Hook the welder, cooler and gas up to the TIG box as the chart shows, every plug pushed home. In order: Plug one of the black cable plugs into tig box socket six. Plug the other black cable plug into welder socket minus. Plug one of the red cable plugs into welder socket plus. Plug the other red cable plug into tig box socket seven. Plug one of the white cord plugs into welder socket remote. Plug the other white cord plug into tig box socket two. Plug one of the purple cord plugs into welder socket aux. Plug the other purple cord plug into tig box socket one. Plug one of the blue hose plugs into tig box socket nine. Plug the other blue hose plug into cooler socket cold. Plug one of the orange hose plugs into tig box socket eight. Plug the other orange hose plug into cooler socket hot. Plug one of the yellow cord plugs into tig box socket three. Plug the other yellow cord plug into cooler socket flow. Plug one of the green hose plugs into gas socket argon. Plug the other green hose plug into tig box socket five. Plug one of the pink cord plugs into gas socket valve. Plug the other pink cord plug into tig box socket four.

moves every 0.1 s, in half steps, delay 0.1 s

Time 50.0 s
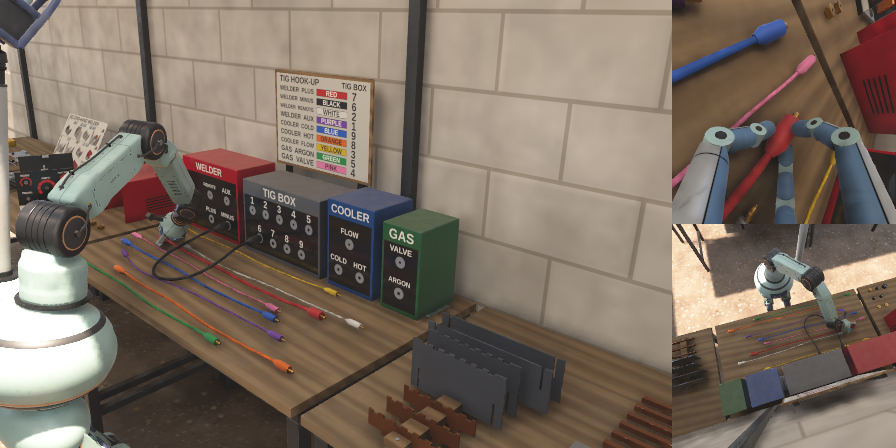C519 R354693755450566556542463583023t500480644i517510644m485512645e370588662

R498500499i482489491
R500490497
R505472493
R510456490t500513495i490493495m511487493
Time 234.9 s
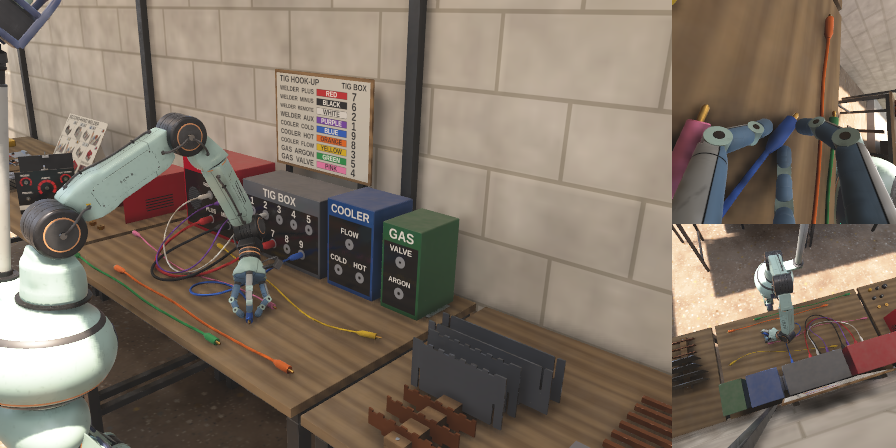C519 R446694618508567426418463457031t500477646i520512647m479512646e404579634

hold
Rt500498501
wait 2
R500506500
R500508500t500497502
R497508500
hold
Rt500494502
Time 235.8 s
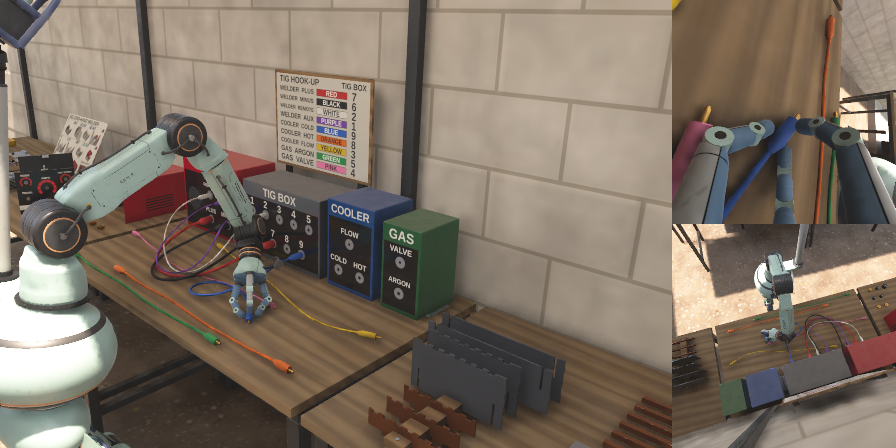C519 R447694618509567426417464457030t500479646i520512647m480513646e404579634

hold
Rt500493503
Rm499499501
R497508498t500501502i495497500m504497501
R495512497t500503501m509494500
R495514494t500504501m505497500
R496514495500500503500t500501501i495497500
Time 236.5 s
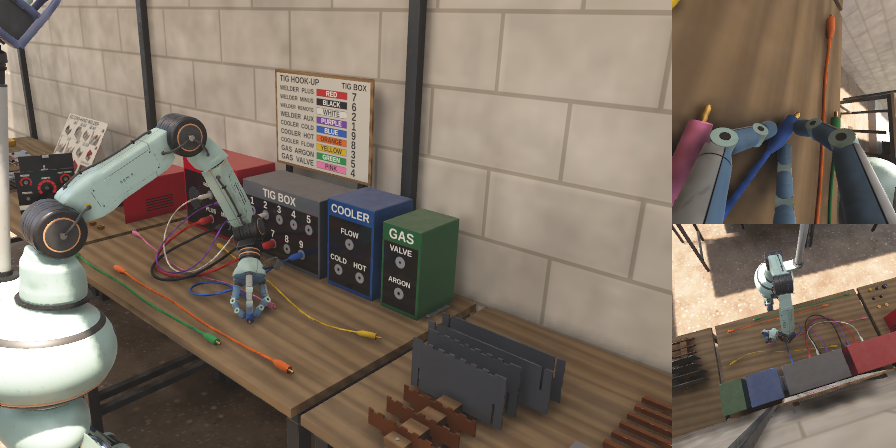C519 R446694618509567426417464457021t500483646i517510647m484510647e404579634

Rt500501500i496497498m505495497
R495512494t500506497i488493493m513490493
R495512494t500512494i482490488m520485487
Rt500513493i481489487m521485486
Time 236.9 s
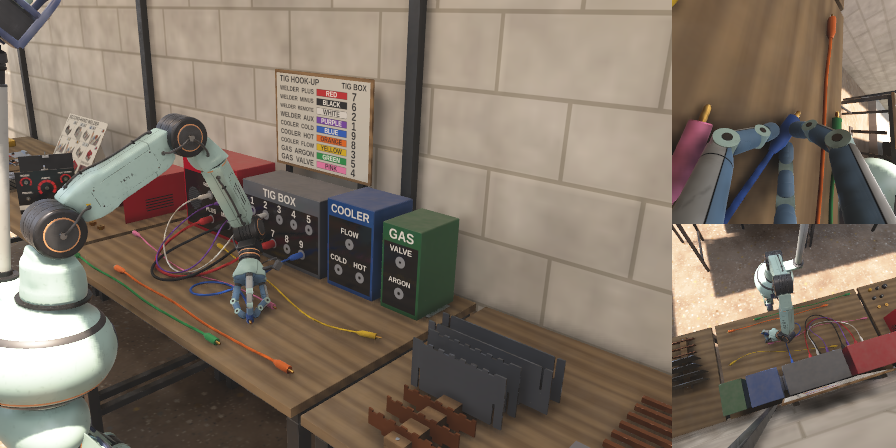C519 R446695618509567426417464457016t500485645i514507646m486511647e404579634

hold
R497500498
R496488499
R498470506i483491490
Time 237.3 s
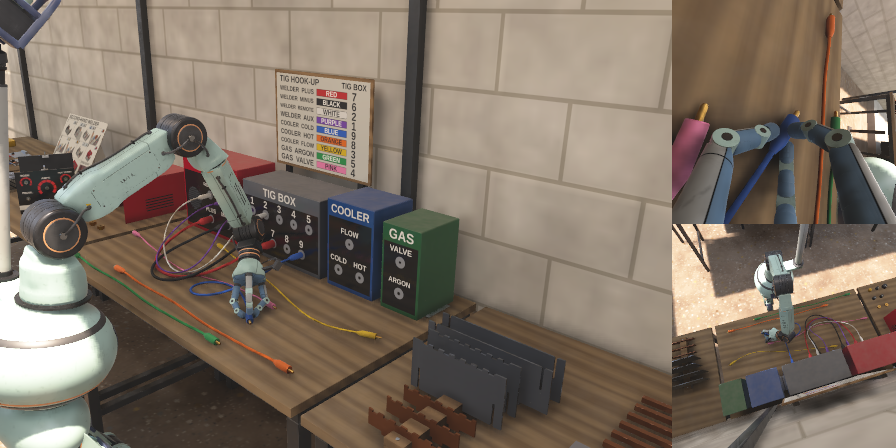C519 R446694617509567426418463457014t500485645i511506644m487511646e404579634

R498454513t500514493i487493493m520484486
R498446516t500509496i497499499m514487491
R500448514t500511495m515487490
R499468509t500513494i495498498m516485489
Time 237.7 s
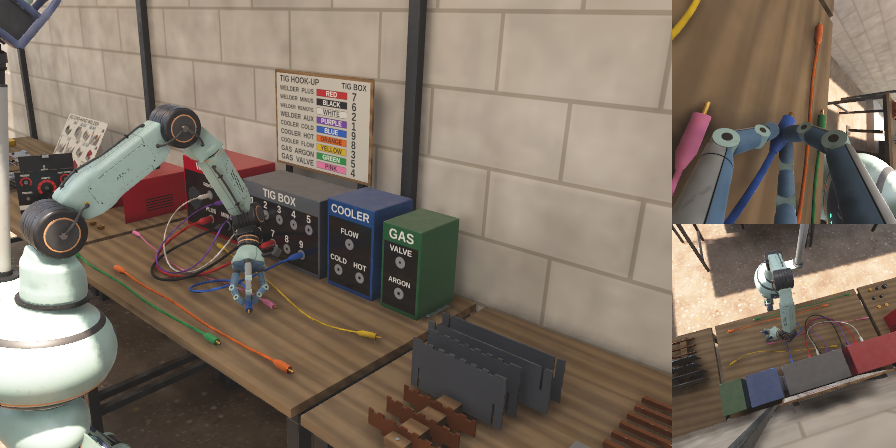C519 R445684620509567427418463457011t500484645i508504642m487511646e400573633

Rt500515492i492496496m518484487
R500500500m519483486
Rt500516491
Rm518482486
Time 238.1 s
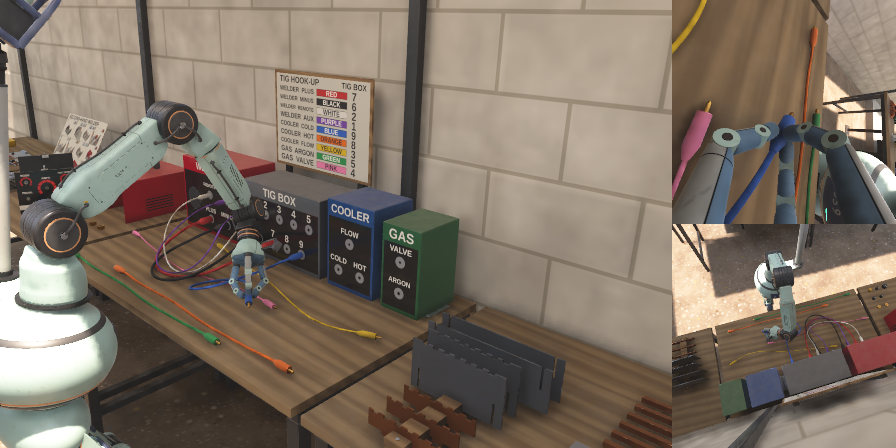C519 R445681621508567426418463457011t500485645i508503643m488511646e399571632

hold
hold
R511496498497490500500
R523494495493478500500
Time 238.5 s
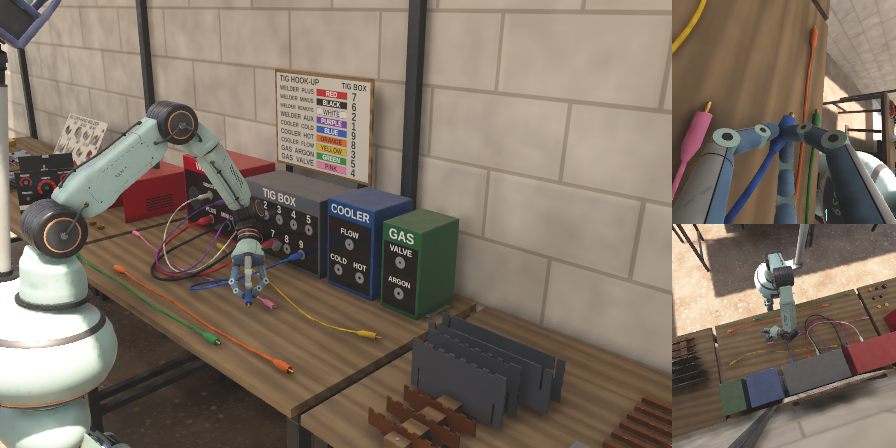C519 R446681621509567426418463456011t500485645i508503643m487511646e399571632

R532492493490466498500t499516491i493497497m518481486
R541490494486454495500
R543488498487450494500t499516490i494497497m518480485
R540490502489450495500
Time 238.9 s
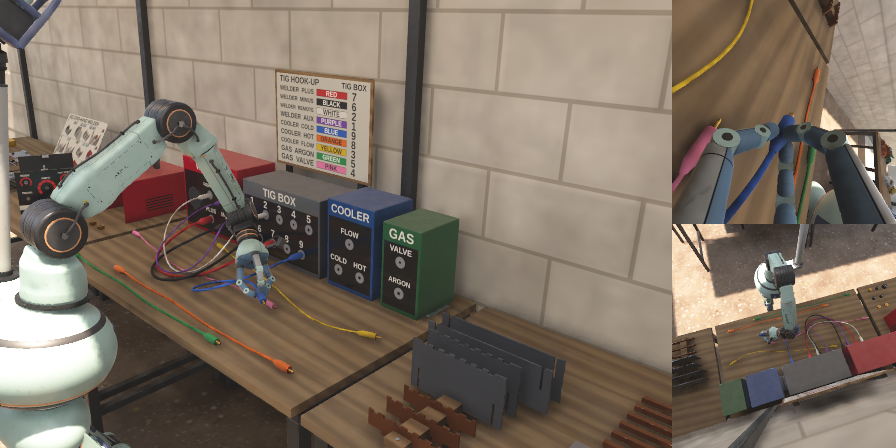C519 R454679619532560426433460438011t500485645i508503643m487510646e398570633

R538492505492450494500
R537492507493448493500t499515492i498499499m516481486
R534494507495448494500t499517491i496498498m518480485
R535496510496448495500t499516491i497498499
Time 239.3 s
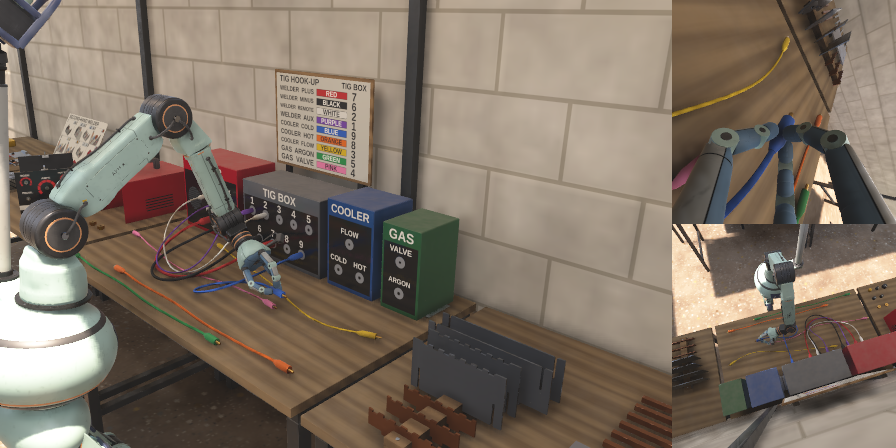C519 R463677621560553440458458420010t500484645i507503642m487510646e396567632

R532496513497448493500t499517491i492497495m517481486
R531496515497448493500t499516491
R532498517499448494500
R531500519499450494500t499517491i494497497
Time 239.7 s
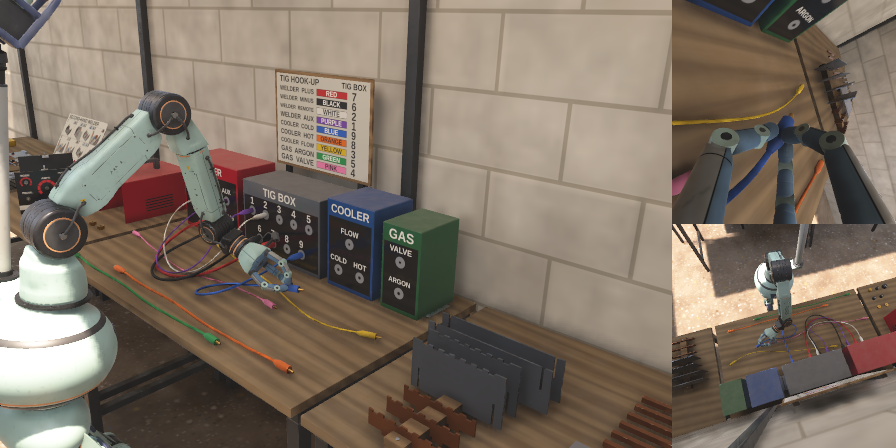C519 R471676625581548467490456411008t500484645i505502641m488509646e396564628

R529500521499448494500
R528502522501448496500t499517491i496496497
R527504524502448497500
R526504526501448498500
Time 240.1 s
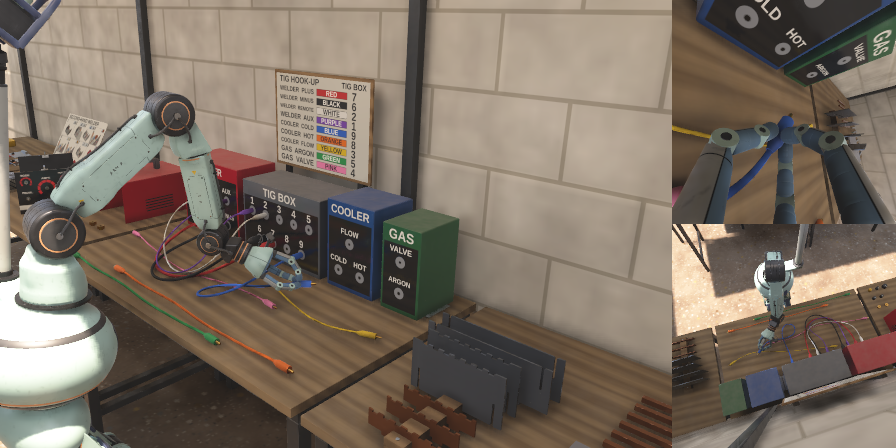C519 R478676630589545500523455414008t500484645i505502641m488509646e400564622

R525504530501448498500
R526506533501448498500
R525510537500446500500
R526512543499448502500t499517490i497496497m516482487
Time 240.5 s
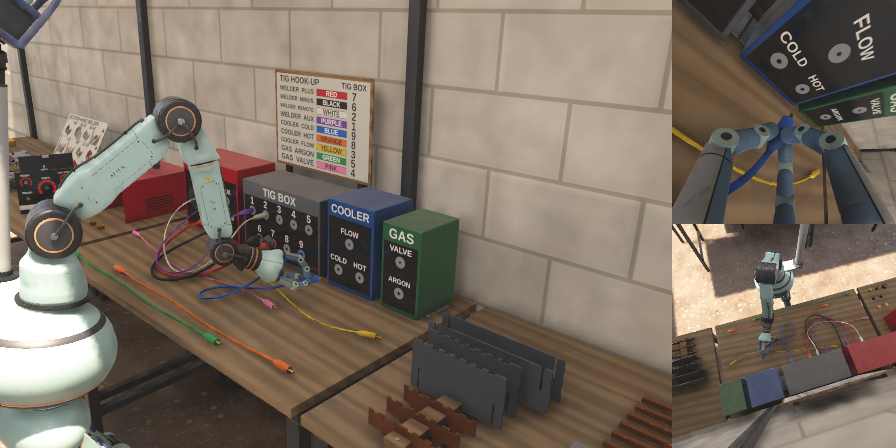C519 R483678638583544534553454429008t500484645i505502641m488509646e407565613

R532512552497454500500
R537514555497464500500
R535510547497478500500
R527504531500490500500
